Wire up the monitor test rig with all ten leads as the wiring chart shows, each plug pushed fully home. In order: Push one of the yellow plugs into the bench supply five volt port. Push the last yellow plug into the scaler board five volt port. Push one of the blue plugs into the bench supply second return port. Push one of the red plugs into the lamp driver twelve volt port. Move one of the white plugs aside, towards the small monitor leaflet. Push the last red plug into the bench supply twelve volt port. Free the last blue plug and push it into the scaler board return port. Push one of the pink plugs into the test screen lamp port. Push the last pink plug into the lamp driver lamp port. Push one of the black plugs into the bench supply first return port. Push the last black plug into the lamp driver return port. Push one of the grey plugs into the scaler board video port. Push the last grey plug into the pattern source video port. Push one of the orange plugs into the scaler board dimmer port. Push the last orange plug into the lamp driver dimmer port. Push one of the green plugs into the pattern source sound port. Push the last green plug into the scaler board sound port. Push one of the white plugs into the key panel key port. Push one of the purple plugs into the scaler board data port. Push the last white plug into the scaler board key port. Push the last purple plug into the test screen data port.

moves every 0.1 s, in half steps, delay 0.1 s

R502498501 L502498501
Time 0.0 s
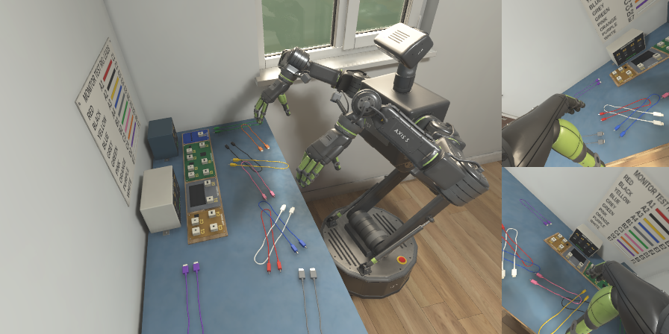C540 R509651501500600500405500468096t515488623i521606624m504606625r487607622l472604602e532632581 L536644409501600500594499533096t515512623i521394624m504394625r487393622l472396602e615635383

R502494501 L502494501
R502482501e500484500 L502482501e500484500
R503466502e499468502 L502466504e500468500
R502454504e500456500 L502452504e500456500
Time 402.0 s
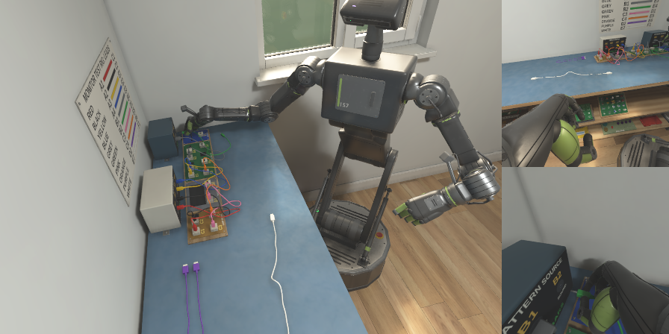C540 R395710575440579488480500598001t517534607i519556609m507545562r490544555l477542551e504688573 L605691412481586547593500537015t517474607i517432608m507456574r490460566l479461560e677688446

R485482494503506485500
R486482495502504487500
R491486496503504490500
R497492498502502494500
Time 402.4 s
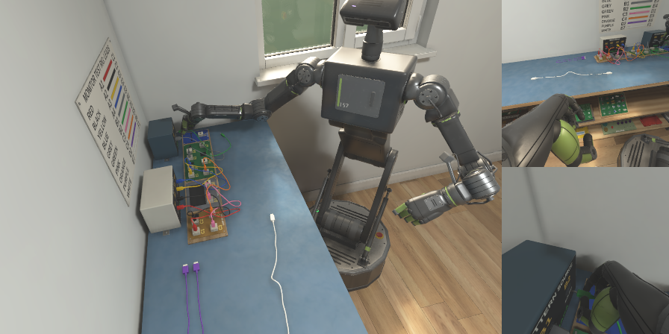C540 R392708573448585491483500599001t517534607i519556609m507545562r490544555l477542551e497683570 L604691412481586547593500537015t517474607i517432608m507456574r490460566l479461560e677688446

hold
hold
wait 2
R502496501t503512494i502489493r500500501
hold
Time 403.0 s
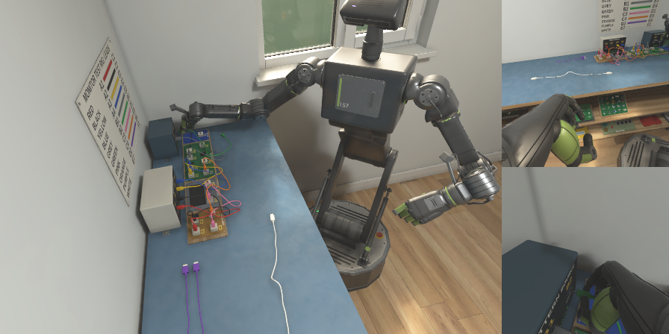C540 R392707573450586492484500599001t517534607i519556609m507545562r490544555l477542551e495682569 L604691412481586547593500537015t517474607i517432608m507456574r490460566l479461560e677688446

hold
R503496500
hold
Ri499488492
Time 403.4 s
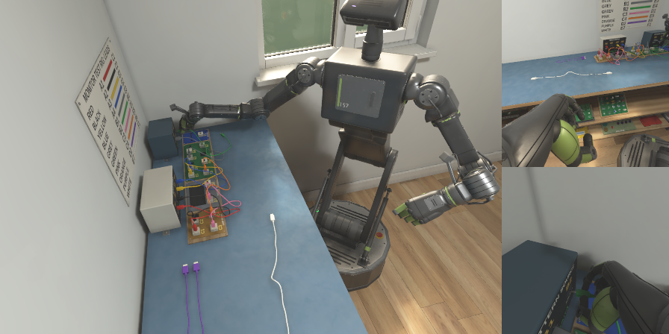C540 R392707573450586492484500599000t518535606i522555609m507545562r490544556l477542551e495682569 L604691412481586547593500537015t517474607i517432608m507456574r490460566l479461560e677688446

Rt502511495i499489493
R503500500t502510495i499490493
Rt502510495i502491494
R500498500t501509495i502492495
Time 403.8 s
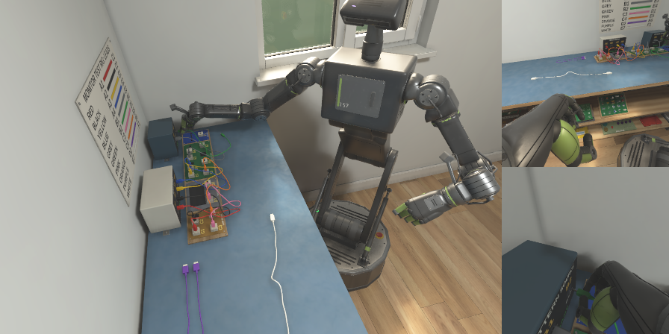C540 R392708573450586492484500599001t519534607i518555608m507545562r490544556l477542551e495682569 L604691412481586547593500537015t517474607i517432608m507456574r490460566l479461560e677688446

R497496500
R496496499
R497496498t501509496
Rt501510495i501491494m500500501
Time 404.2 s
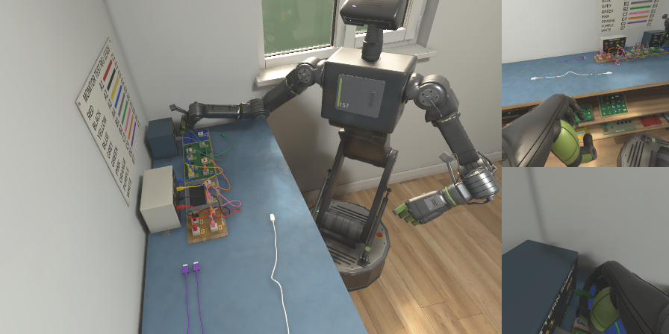C540 R392708573450586492484500599001t519534607i519556608m507545562r490544556l477542551e494682569 L605691412481586547593500537015t517474607i517432608m507456574r490460566l479461560e677688446

Rt501509496i501492495
Rt501508496i501493496
hold
hold
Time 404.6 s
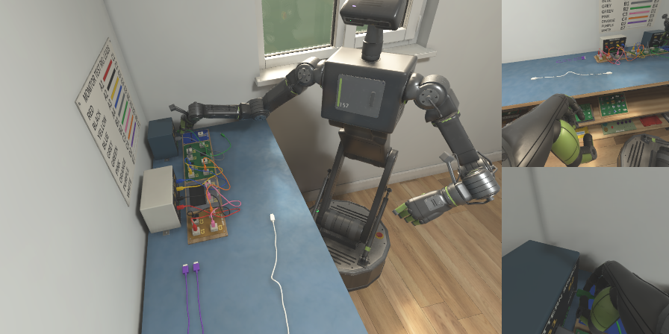C540 R391707573450586492484500599001t518534607i519556608m507545563r490544556l477542551e494682569 L604691412481586547593500537015t517474607i517432608m507456574r490460566l479461560e677688446

R500498500
hold
hold
R500496500
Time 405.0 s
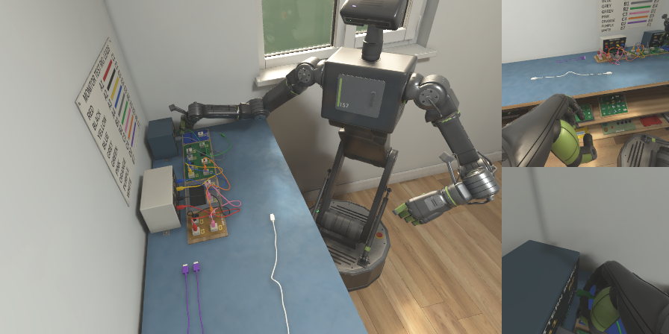C540 R391708573450586492484500599001t518534607i519556608m507545563r490544556l477542551e494682568 L605691412481586547593500537015t517474607i517432608m507456574r490460566l479461560e677688446

hold
R500498500
hold
R504498501t502509496i502492495
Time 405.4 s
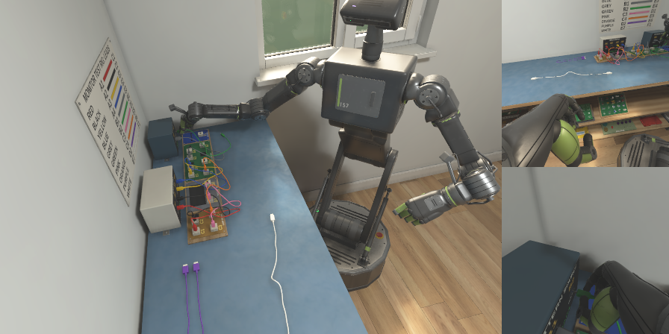C540 R391707573450586492484500599001t518534607i519556608m507545563r490544556l477542551e494682568 L605691412481586547593500537015t517474607i517432608m507456574r490460566l479461560e677688446

R510498503t502510495i502491494
Rt501509496i501492495
Rt501508497i501493496
hold
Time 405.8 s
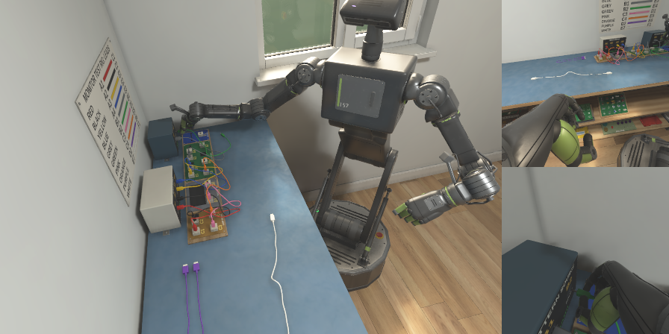C540 R392708574450586492484500599001t519534607i519556608m507545563r490544556l477542551e495682569 L604691412481586547593500537015t517474607i517432608m507456574r490460566l479461560e677688446

hold
Rt500508496
hold
R502496497
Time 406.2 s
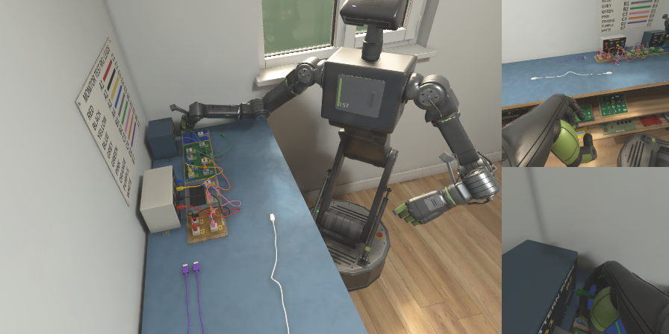C540 R392708573450586492484500599001t519534607i519556608m507545563r490544556l477542551e495682569 L604691412481586547593500537015t517474607i517432608m507456574r490460566l479461560e677688446

R503498492
R503498492
R501498496
R498498499
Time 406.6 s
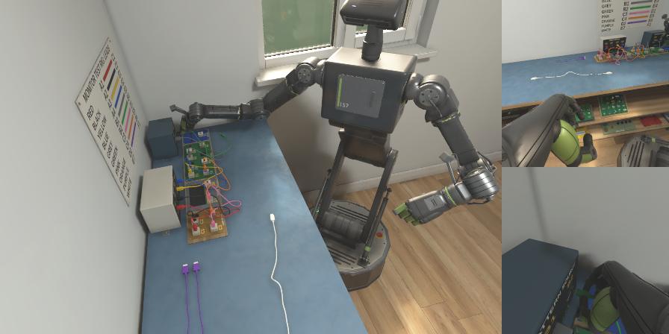C540 R392708572450586492484500599001t519534607i519556608m507545563r490544556l477542551e495682568 L604691412481586547593500537015t517474607i517432608m507456574r490460566l479461560e677688446

R496496499
R494496498
Rt502509496i501491495
Rt502511495i501489494
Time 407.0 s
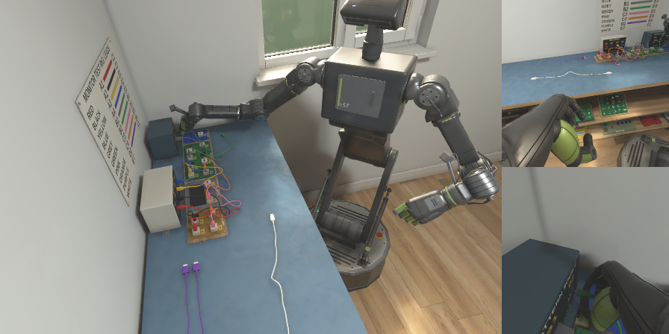C540 R392708572450586492484500599001t518535606i519556608m507545563r490544556l477542551e494682568 L605691412481586547593500537015t517474607i517432608m507456574r490460566l479461560e677688446

Rt503512494i502488493
Rt503514493i503487492
R500498500t503516491i503485490
R503498502
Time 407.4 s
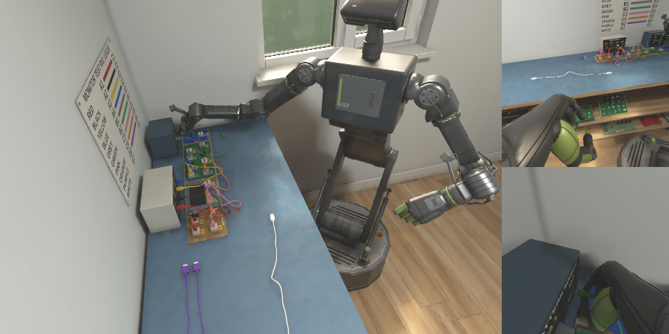C540 R392708572450586492484500599001t517535607i518556609m507545563r490544556l477542551e494682568 L605691412481586547593500537015t517474607i517432608m507456574r490460566l479461560e677688446

R506500502
Rt502514493i502486491
Rt502509495i501490494m500500499
Rt502507496i501492495
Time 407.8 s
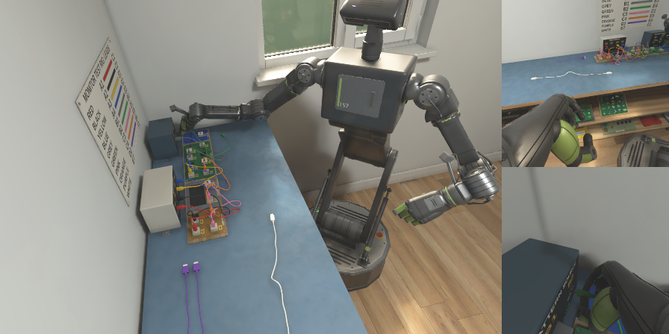C540 R392708572450586492484500599001t518535607i520556609m507545563r490544556l477542551e495683568 L604691412481586547593500537015t517474607i517432608m507456574r490460566l479461560e677688446

hold
hold
R502494501m500500501
R502490501
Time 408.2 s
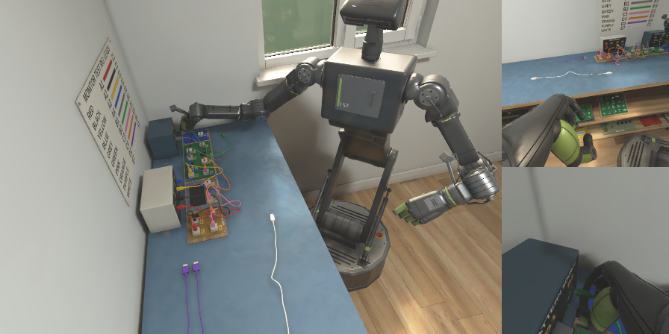C540 R392708572450586492484500599001t519534606i520556608m507545562r490544556l477542551e495682568 L604691412481586547593500537015t517474607i517432608m507456574r490460566l479461560e677688446

R500492500
R498496499
R496498499
R494496498
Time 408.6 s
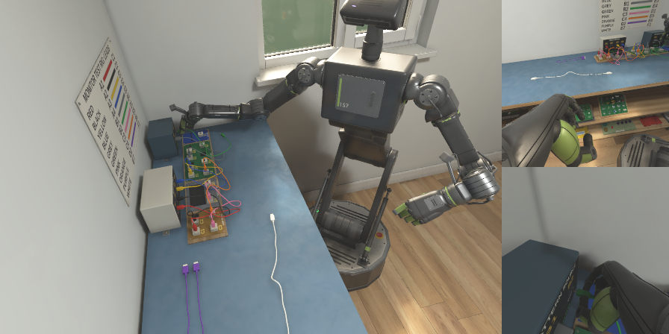C540 R392707572450586492484500599001t519534606i520556608m507545563r490544556l477542551e494682568 L604691412481586547593500537015t517474607i517432608m507456574r490460566l479461560e677688446

Rt501509496i500491495
Rt502511495i501490494
Rt502512494i502488493
Rt502514493i502487492
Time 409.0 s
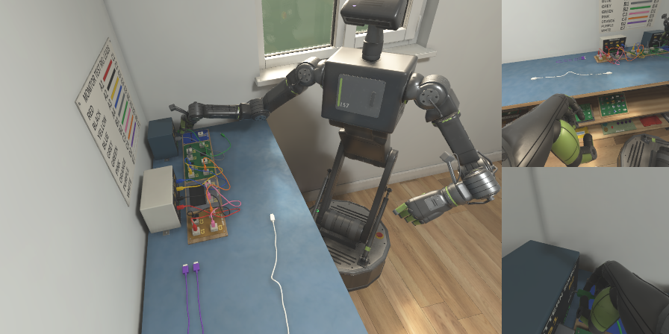C540 R392707572450586492484500599001t518535606i520556608m507545563r490544556l477542551e494682568 L605691412481586547593500537015t517474607i517432608m507456574r490460566l479461560e677688446

Rt503516492i502485490
R501498498
R504498501
R506500502t502514492i503486491
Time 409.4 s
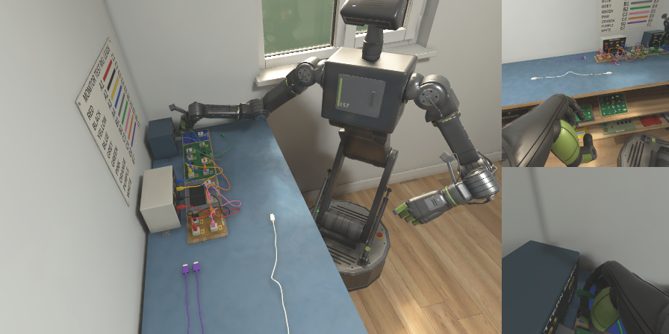C540 R392707572450586492484500599001t518535607i518556609m507545563r490544556l477542551e494682568 L605691412481586547593500537015t517474607i517432608m507456574r490460566l479461560e677688446

Rt501510495i502490494m500500499
Rt501508497i502492496
hold
Rt501508496
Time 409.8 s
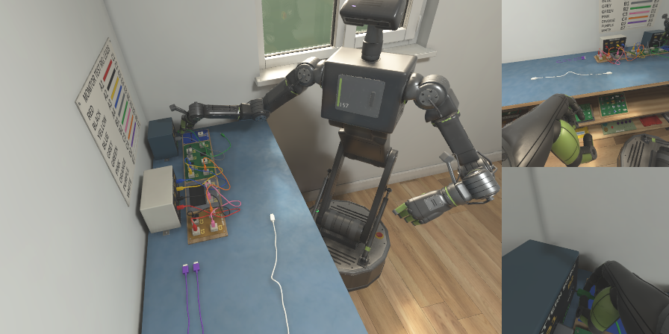C540 R392707572450586492484500599001t519534607i519556609m507545562r490544556l477542551e495682568 L604691412481586547593500537015t517474607i517432608m507456574r490460566l479461560e677688446

R502500501
R500502503
hold
R500498500
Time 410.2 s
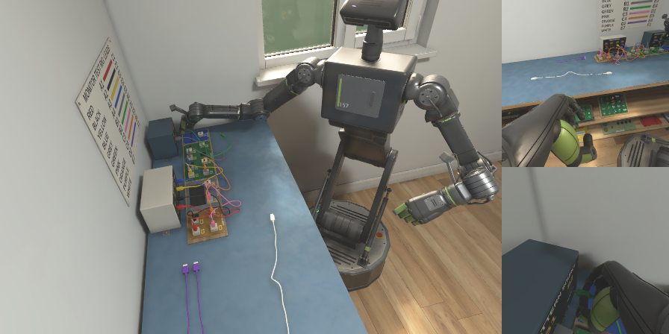C540 R392708573450586492484500599001t519535607i520556609m507545562r490544556l477542551e495682568 L604691412481586547593500537015t517474607i517432608m507456574r490460566l479461560e677688446

R497498498
R494496498
R494496498t501509495i501491494m500500501
Rt502511494i501489493
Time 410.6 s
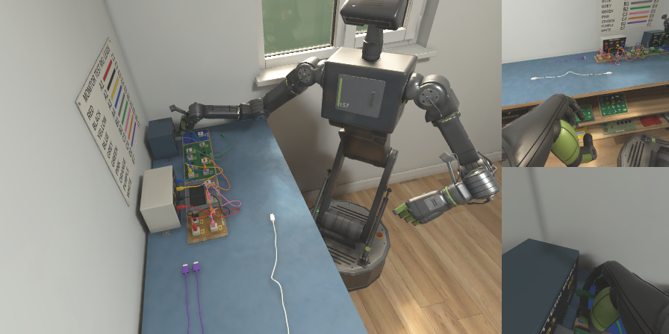C540 R392708573450586492484500599001t518535607i520556609m507545562r490544556l477542551e494682568 L605691412481586547593500537015t517474607i517432608m507456574r490460566l479461560e677688446

Rt502512494i501488492
Rt502513493i501487491
Rt503515492i502485490
R503498500
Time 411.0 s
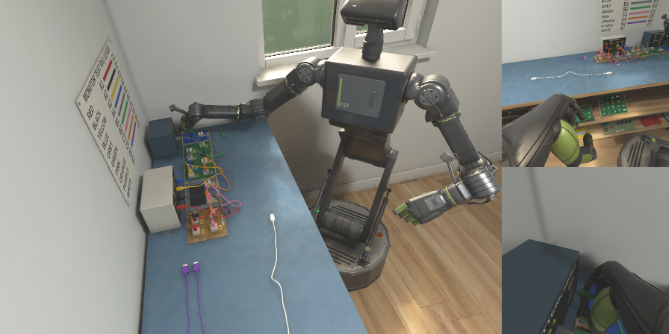C540 R391708573450586492484500599001t518534606i518556608m507545563r490544556l477542551e494682568 L605691412481586547593500537015t517474607i517432608m507456574r490460566l479461560e677688446

R506498502
R508500503t502515492i503487491
Rt501510495i502491495m500500499
Rt500508496i501493496
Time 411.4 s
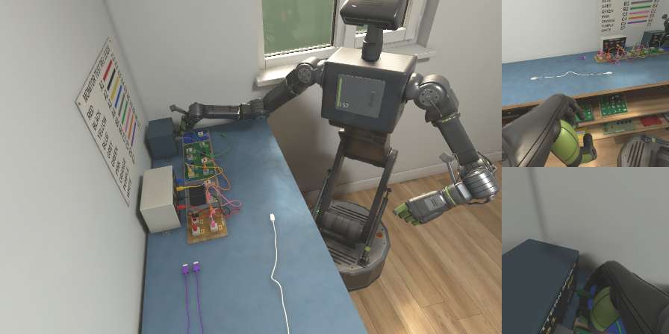C540 R392708573450586492484500599001t519534607i519556608m507545563r490544556l477542551e495683568 L604691412481586547593500537015t517474607i517432608m507456574r490460566l479461560e677688446

hold
R501496498
R501492496
R500488493
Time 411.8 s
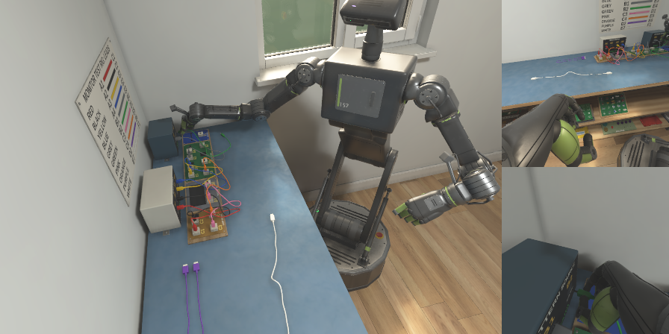C540 R392708573450586492484500599001t519534607i518556608m507545562r490544556l477542551e495683568 L604691412481586547593500537015t517474607i517432608m507456574r490460566l479461560e677688446

R499490494
R498494496
R497498498
R494496498
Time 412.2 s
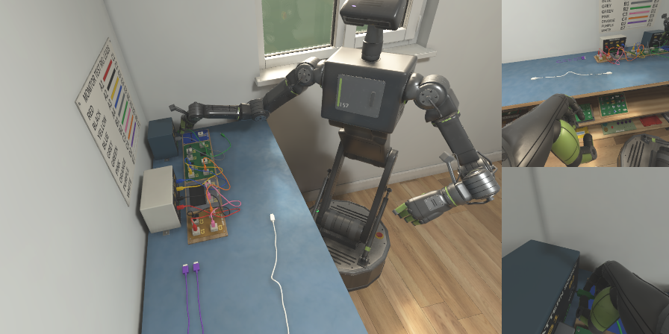C540 R392707572450586492484500599001t519534607i518556608m507545562r490544556l477542551e494682568 L604691412481586547593500537015t517474607i517432608m507456574r490460566l479461560e677688446

R494496498t501509496i502491495m500500501
Rt502511495i502489494
Rt502512494i502488493
Rt502514493i503487492
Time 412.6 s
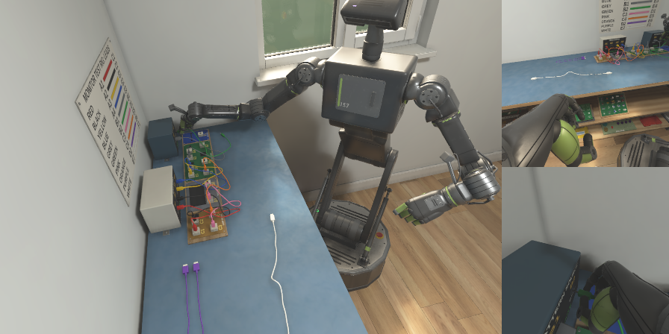C540 R391707572450586492484500599001t518534606i518556608m507545563r490544556l477542551e494682567 L605691412481586547593500537015t517474607i517432608m507456574r490460566l479461560e677688446

Rt502515492i502485490
R503500500t502515492
R508500503
R509500504t503514492i503485490
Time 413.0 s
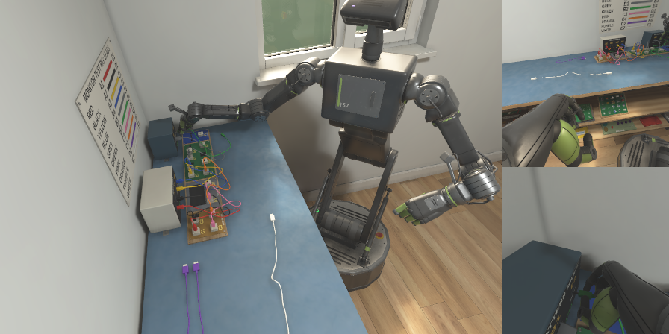C540 R391707572450586492484500599001t517535606i519556609m507545563r490544556l477542551e494682567 L605691412481586547593500537015t517474607i517432608m507456574r490460566l479461560e677688446

Rt502510495i502489493m500500499
Rt501507496i501492495
hold
hold
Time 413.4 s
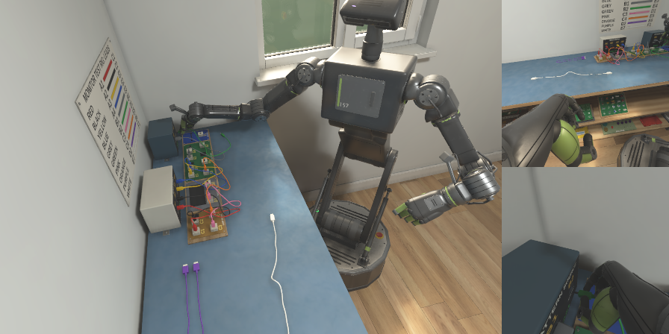C540 R392707572450586492484500599001t517535606i518556609m507545562r490544556l477542551e495682568 L604691412481586547593500537015t517474607i517432608m507456574r490460566l479461560e677688446

R499498502
R497500508e495492507
R497498508
hold
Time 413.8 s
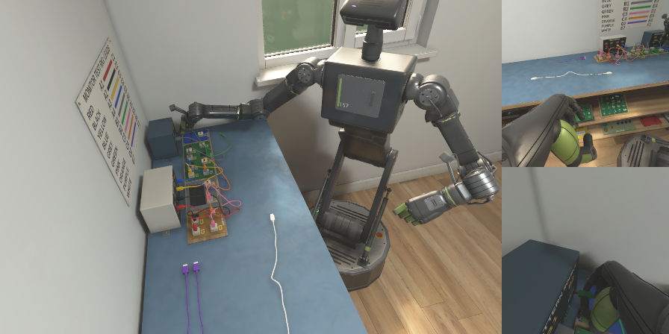C540 R391707573450586492484500599001t517534606i518556609m507545562r490544556l477542551e494681569 L604691412481586547593500537015t517474607i517432608m507456574r490460566l479461560e677688446

R500498500
hold
R497496498
R494496498
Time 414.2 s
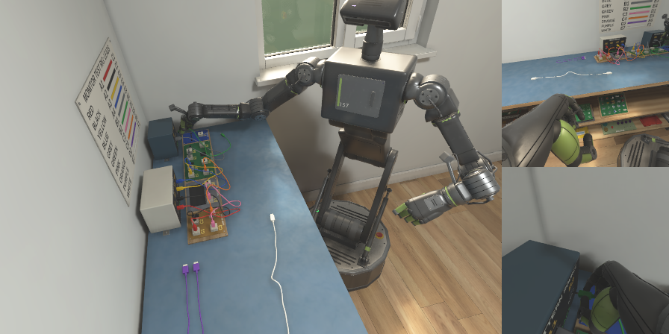C540 R391708573450586492484500599001t517534606i518556609m507545562r490544556l477542551e494681568 L604691412481586547593500537015t517474607i517432608m507456574r490460566l479461560e677688446

hold
R497496498t502509496i502490494m500500501
Rt502511495i502489493
Rt503512494i503488492
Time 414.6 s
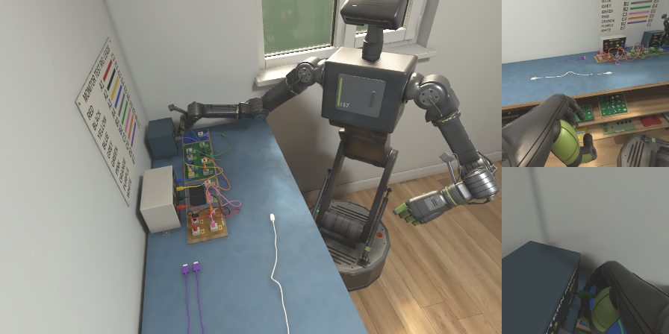C540 R390707573450586492484500599001t516535606i518556609m507545562r490544556l477542551e493681568 L605691412481586547593500537015t517474607i517432608m507456574r490460566l479461560e677688446

Rt503514493i503486491
R501500498t503516492i503484490
R506500499
R507500497
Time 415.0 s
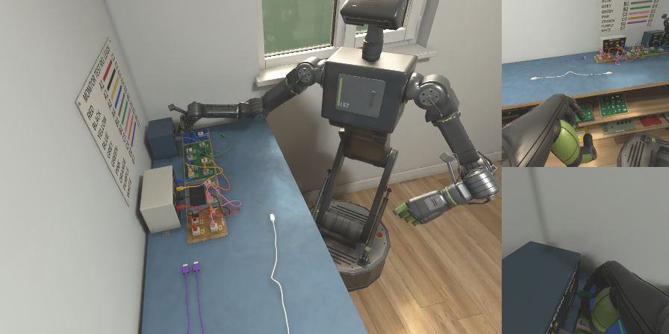C540 R390707573450586492484500599001t516535606i519556609m507545563r490544556l477542551e493681568 L605691412481586547593500537015t517474607i517432608m507456574r490460566l479461560e677688446

R506498499t503512494i502487492
Rt502508496i501491494m500500499r500500499
Ri501491495
hold
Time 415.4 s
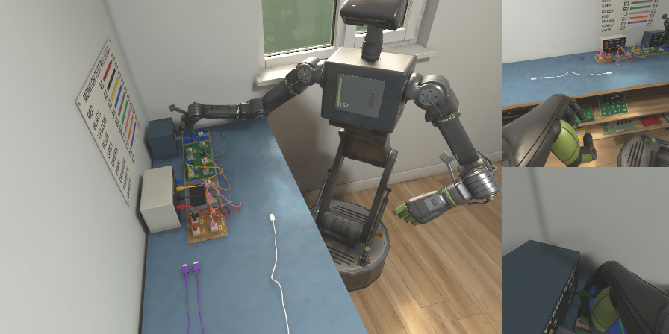C540 R391708573450586492484500599001t517535607i519556609m507545562r490544556l477542551e494681569 L604691412481586547593500537015t517474607i517432608m507456574r490460566l479461560e677688446

Rt501508496
hold
R502496501
R502494504
R501494506
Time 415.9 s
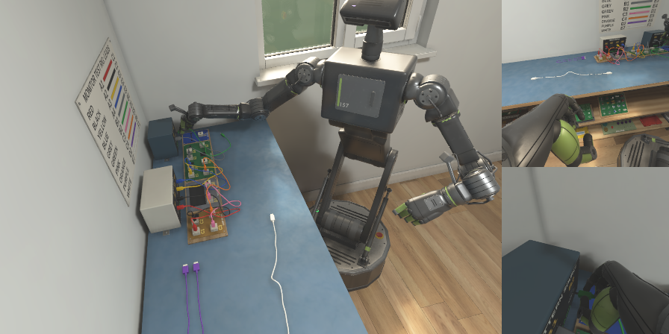C540 R391707573450586492484500599001t517534607i518556609m507545562r490544555l477542551e494681569 L604691412481586547593500537015t517474607i517432608m507456574r490460566l479461560e677688446

hold
R500496500
R497496498
R494498498
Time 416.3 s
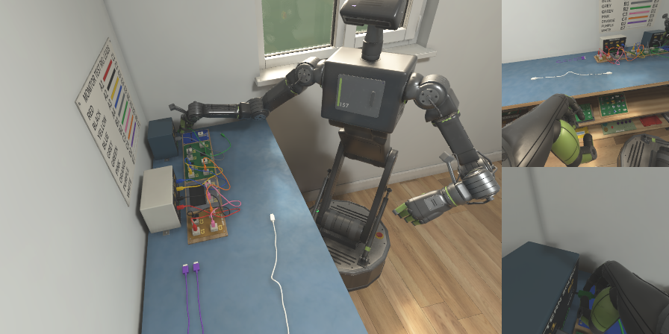C540 R391707574450586492484500599001t517534607i518556609m507545562r490544555l477542551e494681569 L604691412481586547593500537015t517474607i517432608m507456574r490460566l479461560e677688446

hold
Rt502509496i502490494m500500501
Rt502511495i502489493
Rt503513494i503487492
